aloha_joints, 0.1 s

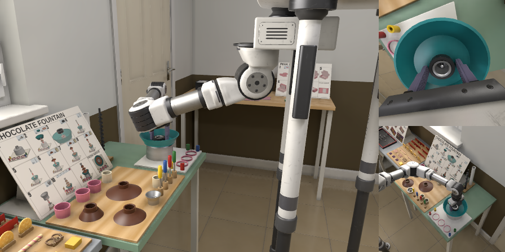R joints -14 69 86 96 110 96 -164, 668 -301 100, 0 1 -100, 99 -11 0, 65. Torso joints 675. Base. Camera 176 947 562, 26 -92 -29, -96 -27 0
[-0.243, 1.212, 1.506, 1.677, 1.920, 1.674, -2.869, 0.59, 0.675, 0.000, 0.000, 0.000]

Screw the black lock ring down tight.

[-0.246, 1.211, 1.502, 1.677, 1.915, 1.672, -2.866, 0.56, 0.675, 0.000, 0.000, 0.000]
